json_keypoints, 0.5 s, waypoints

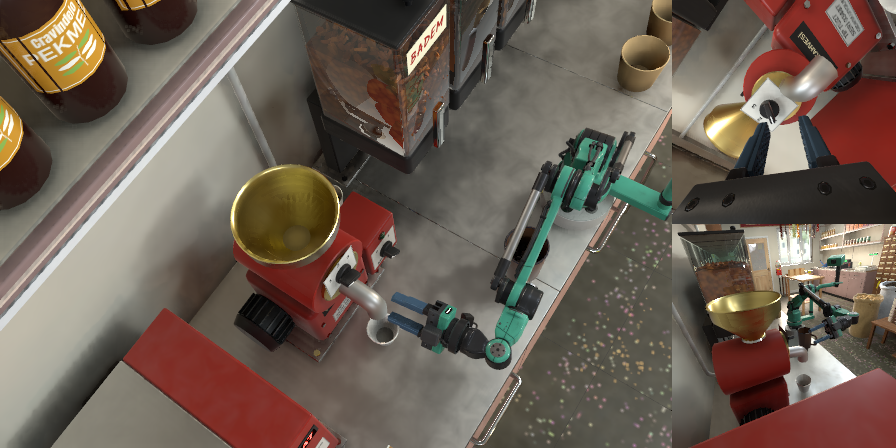R 467 -126 249, 11 -99 -9, 58 13 -81, 31. Camera 729 130 1332, -28 -36 -89, -58 80 -15
{"arm": {"points": [454.3, -7.0, 258.8, 452.3, -129.3, 269.2, 482.0, -122.4, 227.8]}}

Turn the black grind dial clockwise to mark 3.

{"arm": {"points": [469.9, -57.9, 269.0, 456.9, -177.8, 291.4, 482.6, -177.9, 246.8]}}
